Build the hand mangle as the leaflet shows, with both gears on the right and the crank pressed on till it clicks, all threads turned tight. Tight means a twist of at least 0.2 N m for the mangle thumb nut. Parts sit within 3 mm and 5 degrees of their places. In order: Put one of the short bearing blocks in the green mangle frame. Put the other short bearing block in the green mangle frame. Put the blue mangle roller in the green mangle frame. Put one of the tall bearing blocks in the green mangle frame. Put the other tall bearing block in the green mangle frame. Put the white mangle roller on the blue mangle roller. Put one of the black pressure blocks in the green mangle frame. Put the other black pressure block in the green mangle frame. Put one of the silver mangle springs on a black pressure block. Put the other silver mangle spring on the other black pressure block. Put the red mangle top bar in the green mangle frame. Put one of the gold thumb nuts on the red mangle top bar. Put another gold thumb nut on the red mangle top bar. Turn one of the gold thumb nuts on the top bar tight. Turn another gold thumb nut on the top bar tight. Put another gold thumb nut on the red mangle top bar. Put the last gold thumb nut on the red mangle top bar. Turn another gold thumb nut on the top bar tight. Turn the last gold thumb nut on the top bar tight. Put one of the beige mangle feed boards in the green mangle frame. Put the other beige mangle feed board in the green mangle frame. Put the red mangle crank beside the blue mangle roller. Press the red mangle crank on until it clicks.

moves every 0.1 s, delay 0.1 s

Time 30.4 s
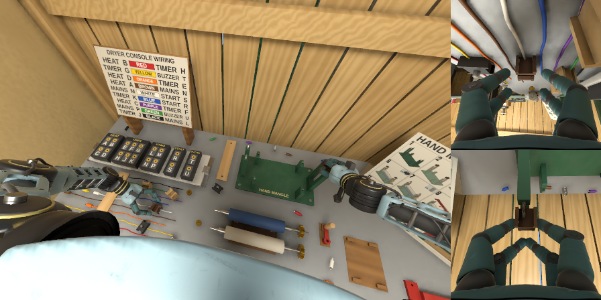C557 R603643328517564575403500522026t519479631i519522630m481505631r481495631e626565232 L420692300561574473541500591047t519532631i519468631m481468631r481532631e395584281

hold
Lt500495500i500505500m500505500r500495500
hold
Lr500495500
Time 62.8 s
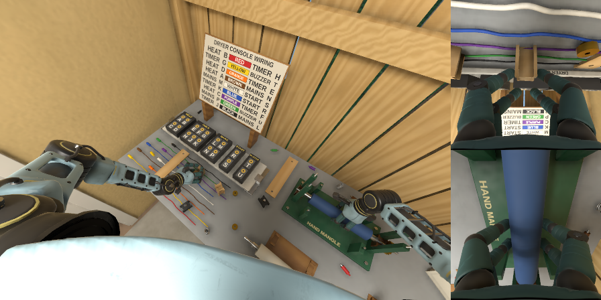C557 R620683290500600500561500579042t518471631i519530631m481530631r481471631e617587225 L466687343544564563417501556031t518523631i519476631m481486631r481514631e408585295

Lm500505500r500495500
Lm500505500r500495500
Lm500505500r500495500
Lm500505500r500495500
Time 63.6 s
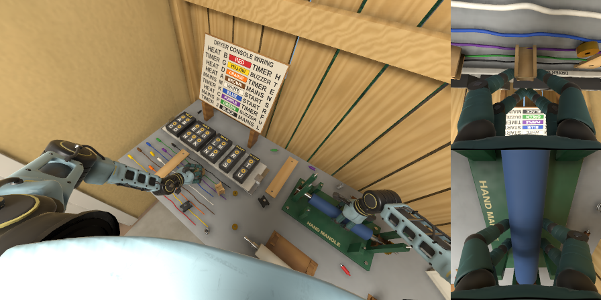C557 R620683290500600500561500579042t518471631i519530631m481530631r481471631e617587225 L466687343544564563417501556027t518521630i519477631m481495630r481506630e408585295

Li500517494r500486493
hold
Lt500490497
hold
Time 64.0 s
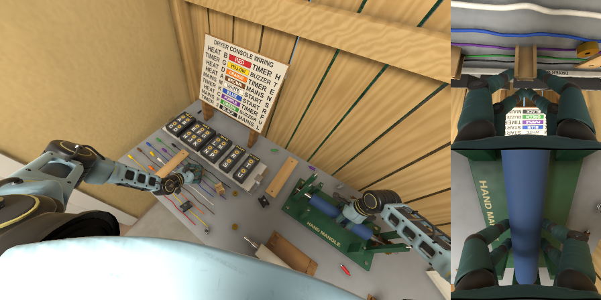C557 R620683290500600500561499579043t518471631i519530631m481530631r481471631e617587225 L466687343544564563417501556027t518521630i519478630m481495630r481506630e408585295

hold
R499501499t500513497i500478494m500478494r500521494
Rt500501500i500501500m500501500r500501500
Rt500498500i500502500m500502500r500498500
Rt500496500i500504500m500504500r500496500
Rt500491500i500507500m500507500r500491500
Rt500491500i500508500m500508500r500491500
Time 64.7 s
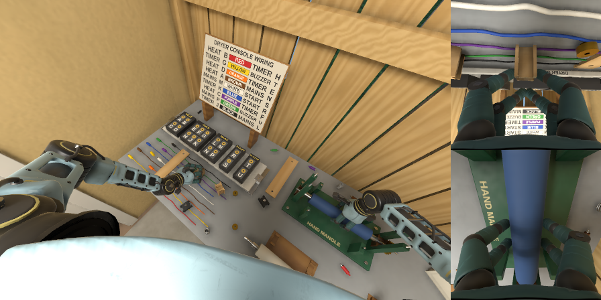C557 R620683290500600500561499579052t518466631i519534631m481534631r481467631e617587225 L466687343544564563417501556027t518521630i519478630m481495630r481506630e408585295

Rt500495500i500505500m500505500r500494500
Rr500498500
R499490499 L499494499
R498471498500499500500 L499483499
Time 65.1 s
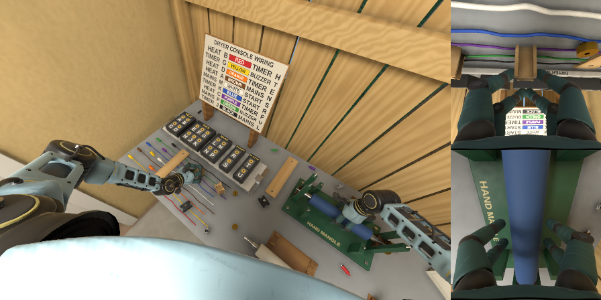C557 R620683290500600500561499579062t518461631i519539631m481539631r481461631e617587225 L466687343544564563417501556027t518521630i519478630m481495630r481506630e408585295

R490460487499491497500t500505500i500495500m500495500r500505500 L495472495500498500500
R475464468497479494500 L487466487500493500500
R459477453496467490500t500505500i500495500m500495500r500505500 L475467474500486500500
R448489447495460488500t500501500i500499500m500498500r500502500 L462473462500479500500e470481481
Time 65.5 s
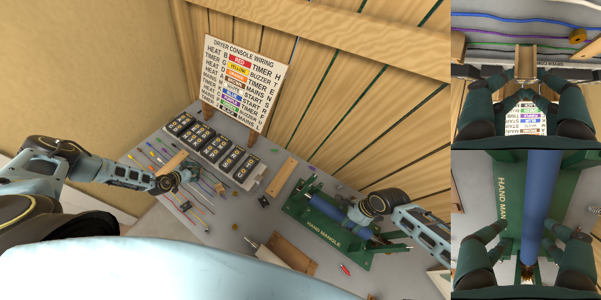C557 R614671282507600499544498590053t518465631i519535631m481535631r481465631e623577218 L462676339539564566414500550027t518521630i519478630m481495630r481506630e400578292

R440497455496456486500t500508499i500488498m500488498r500512498 L457481457501477500500e474487478
R435500470497455486500t500501500i500499500m500499500r500501500 L459487459501478500500e480491480
R431501492500455486500t500509499i500487498m500487498r500513498 L469492470501483500500
R428501511502456486500t500498501i500503501m500503501r500497501 L482496483
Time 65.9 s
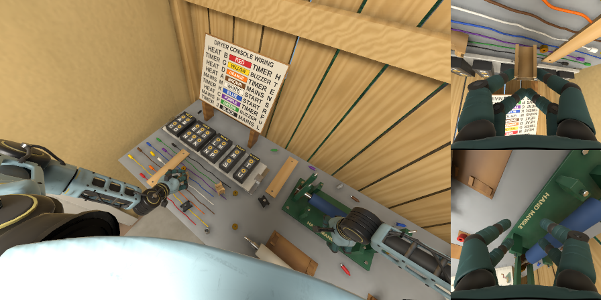C557 R593670270524597504492498600043t518470630i519529631m481529630r481471630e621579216 L448670326521564574404500527027t518521630i519478630m481495630r481506630e392574286

R426501524504457486500
R426501531505457487500
R426501532507457488500i500503500
R427501532509457489500e465535531
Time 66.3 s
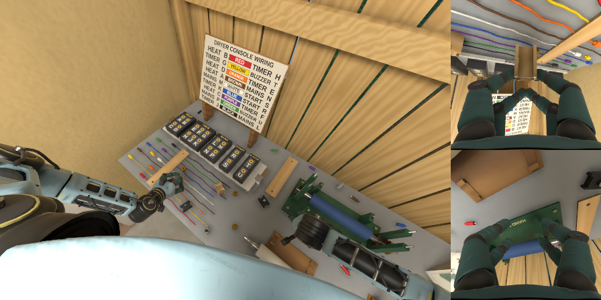C557 R568670280532592525442498582047t518468631i519532631m481531631r481469631e609597223 L447670324518564575403500524027t518521630i519478630m481495630r481506630e392574285

R427501532511457490500e467527531
R428501532512457491500e470521531
R428501532512457493500
R429502532513457495500
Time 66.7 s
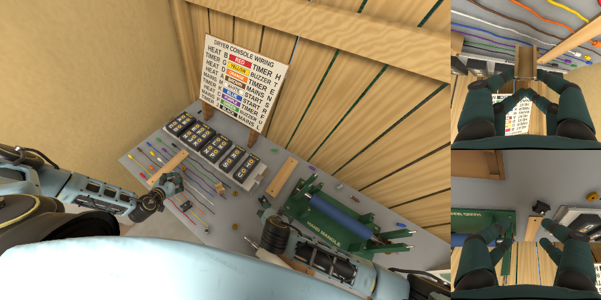C557 R542669291522583551409499542048t518468631i519532631m481532631r481468631e598605233 L447670324518564575403500524027t518521630i519478630m481495630r481506630e392573285

R429502532513457497500
R430502532514457499500
R430504532514457501500e483498532
R431507532514457502500
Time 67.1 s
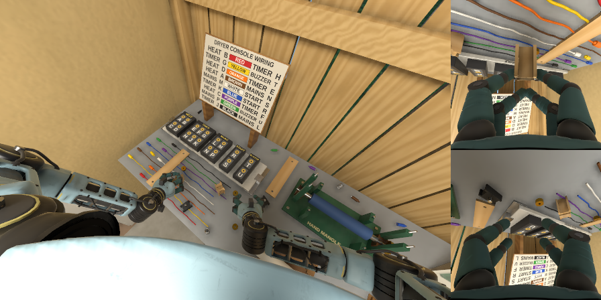C557 R517669303494573568400499492048t518468631i519532631m481532631r481468631e589607243 L447670324518564575403500524027t518521630i519478630m481495630r481506630e392573285

R442515528511462502500
R461527519508473502500
R480529510504485502500
R493521502
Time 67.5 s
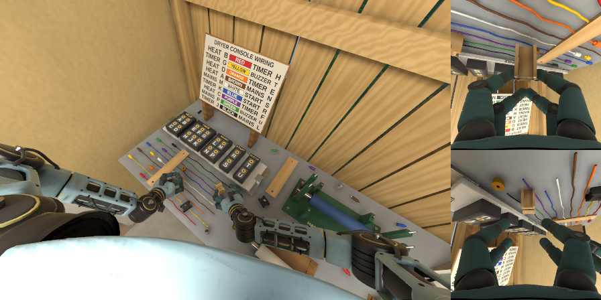C557 R499676311468564570410501457048t518468631i519532631m481532631r481468631e582608251 L447670324518564575403500524027t518521630i519478630m481495630r481506630e392573284

hold
hold
hold
R501502500
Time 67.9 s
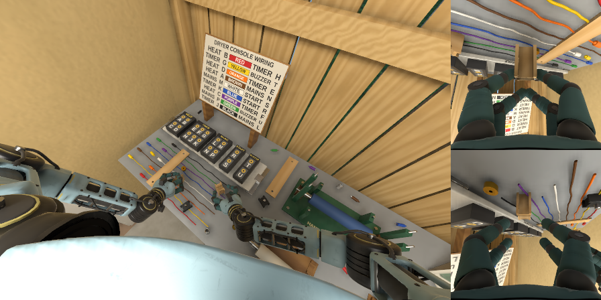C557 R499678311466564569410500456048t518468631i519532631m481532631r481468631e581608251 L447670324518564575403500524027t518521630i519478630m481495630r481506630e392574285

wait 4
R501501500 L501501499
hold
hold
R501501499
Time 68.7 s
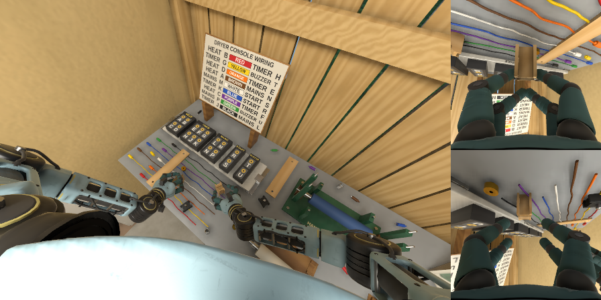C557 R499679311466564569410500456048t518468631i519532631m481532631r481468631e581608251 L447670324518564575403500524027t518521630i519478630m481495630r481506630e392574285

hold
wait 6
R498507507500499500500
R495514515
R492519522
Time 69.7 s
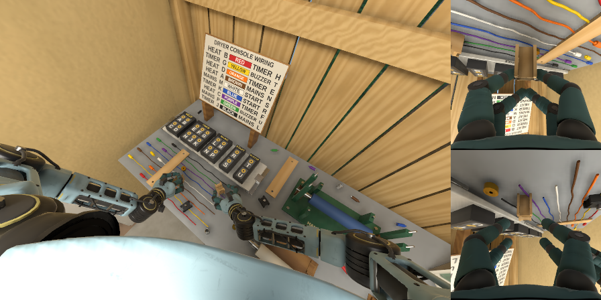C557 R498680314466564569410500456048t518468631i519532631m481532631r481468631e579608252 L447670324518564575403500524027t518521630i519478630m481495630r481506630e392574285

R490520522499499500500
R491517518
R494514513
R497508507
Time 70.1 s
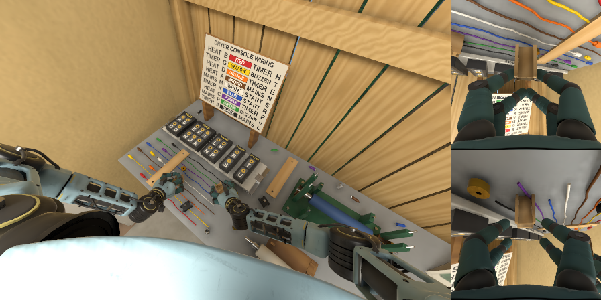C557 R495687320465565568411500455048t518468631i519532631m481532631r481468631e571609254 L447670324518564575403500524027t518521630i519478630m481495630r481506630e392574285

hold
hold
Rt500505500i500495500m500495500r500505500
hold
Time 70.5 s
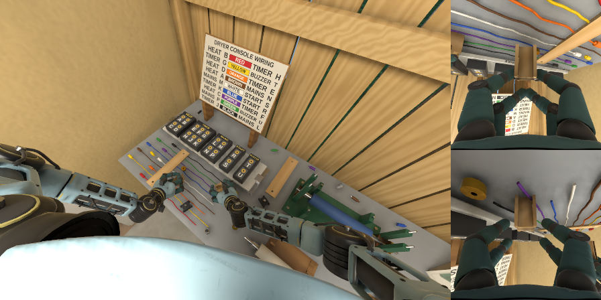C557 R495687321465565568411500455046t518469631i519531631m481531631r481469631e570609255 L447670324518564575403500524027t518521630i519478630m481495630r481506630e392574285

Rt500505500i500495500m500495500r500505500
Rt500506500i500495500m500495500r500505500
Rt500506500i500495500m500495500r500505500
Rt500506500i500495500m500495500r500505500
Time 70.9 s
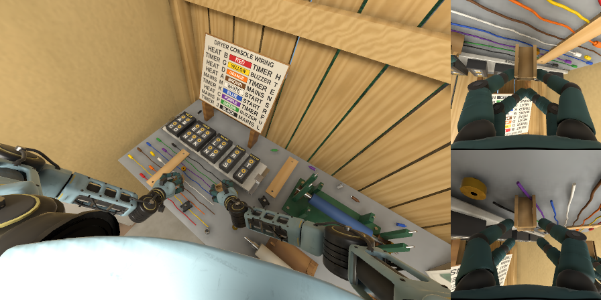C557 R495687321465565568411500455033t518476631i519525631m481525631r481475631e570609255 L447670324518564575403500524027t518521630i519478630m481495630r481506630e392574285

Rt500506500i500495500m500495500r500505500
Rt500501500i500499500m500495500r500505500
Rm500494500r500505500 Lt500491498i500517494
Rm500495500r500505500
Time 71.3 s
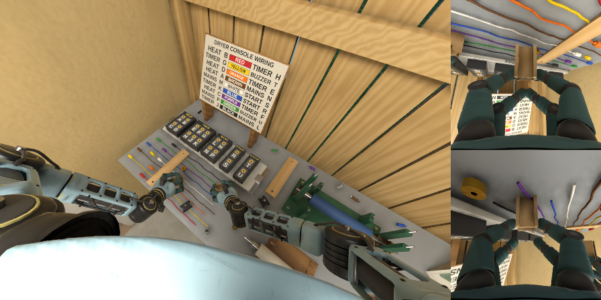C557 R495687321465565568411500455030t518478632i519524632m481519631r481480631e570609255 L447670324518564575403500524027t518521631i519478630m481495630r481506630e392574285

Rm500495500r500505500
Rm500495500r500505500
Rm500495500r500505500
Rm500495500r500505500
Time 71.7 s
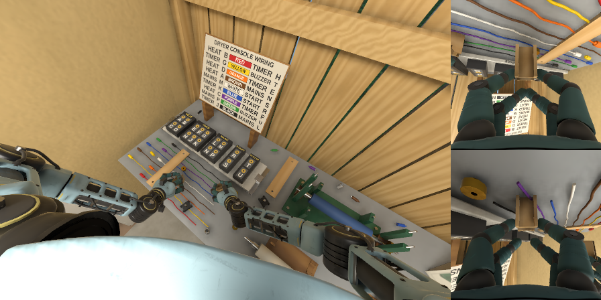C557 R495687321465565568411500455030t518478632i519524631m481514631r481486631e570609255 L447670324518564575403500524027t518521631i519478630m481495630r481506630e392574285

Rm500495500r500505500
Rm500495500r500505500
Rm500495500r500505500
Rm500494500r500505500
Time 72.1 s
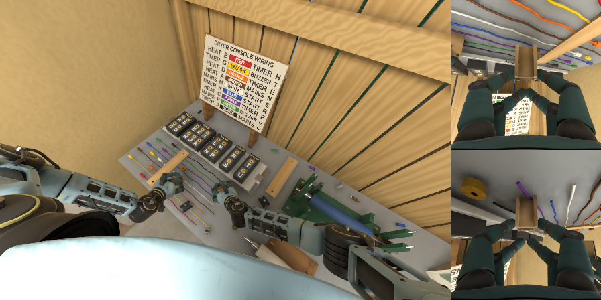C557 R495687321465565568411500455030t518478632i519524631m481508631r481491631e570609255 L447670324518564575403500524027t518521631i519478630m481495630r481506630e392574285

Rt500504498i500495498m500496498r500504498
Rt500508497i500488496m500491495r500509495
Rt500512496i500482494m500486492r500514492
Rm500486492r500514492
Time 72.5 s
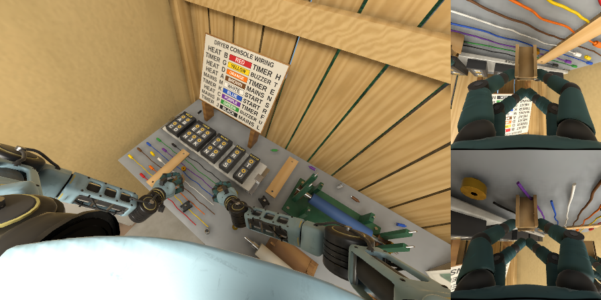C557 R495687321465565568411500455027t518480631i519523631m481505630r481494630e570609255 L447670324518564575403500524027t518521631i519478630m481495630r481506630e392574285

hold
Rr500513493
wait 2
R500488500 L515486504
R502475499500501500500 L530471510
R512461496500504500500e532490505 L545455515
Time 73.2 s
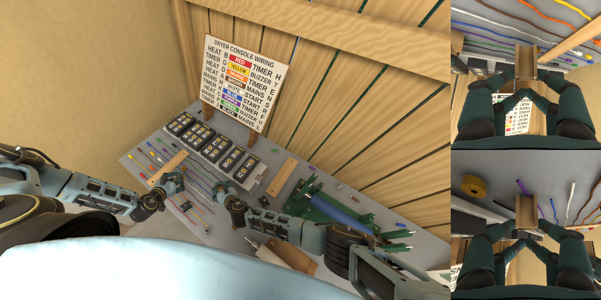C557 R495684321466565568411500455027t518480631i519523631m481505630r481494630e572608255 L451666326518564575403500524027t518521631i519478630m481495630r481506630e392573285

R526456491500507500500e541489499 L552448518500500500500
R543454485501511500500e549488490 L556444519
R556455481501515500500e553487480 L556445518
R563456479501518500500e552485474 L550450515500500500500
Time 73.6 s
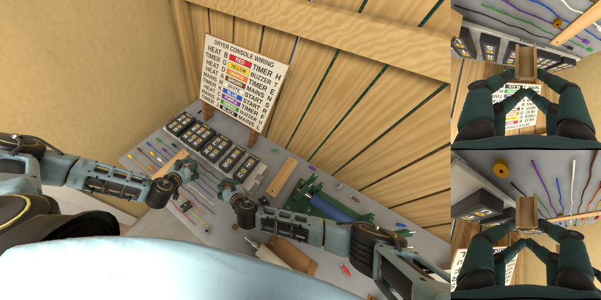C557 R507668317474565571406500465027t518480631i519523631m481505630r481494630e588604253 L469648333518564575403500523027t518521631i519478630m481495630r481506630e395570292

R564458479501518500500e549483472 L541459512
R558463480501516500500e541482474 L526474508
R548469484501514500500
R530481489
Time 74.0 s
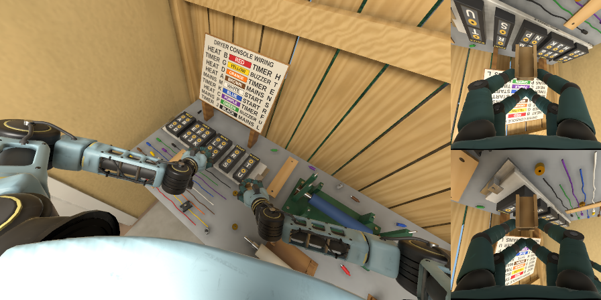C557 R527654311487565575401500484027t518480631i519523631m481505630r481494630e603598245 L479637336518564574403500523027t518521631i519478630m481495630r481506630e400569298

R514491495501505500500
hold
hold
hold
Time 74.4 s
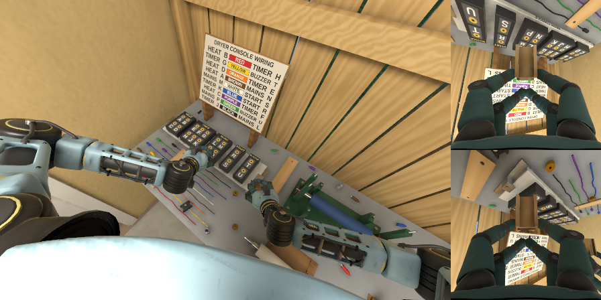C557 R531652310491564576401500488027t518480631i519523631m481505630r481494630e606596243 L480637336518564575403500523027t518521631i519478630m481495630r481506630e401570297

B500500499
B499497492
B498491478
B496484461
B494479446
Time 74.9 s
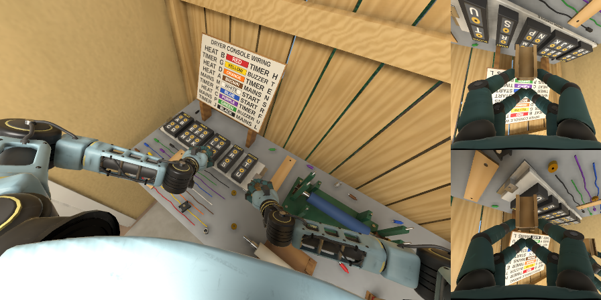C557 R532652310491564576401500488027t518480631i519523631m481505630r481494630e608596240 L480637336518564574403500523027t518521631i519478630m481495630r481506630e404569298

B493475436
B492472430
B492471427
B492472429
